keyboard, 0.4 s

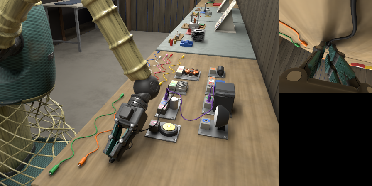R -73 470 567, -42 57 -70, 86 0 -52, 12. Base. Camera 501, 0 44 90, 100 0 0

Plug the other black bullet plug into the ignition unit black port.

> d1 r5 w1 x12
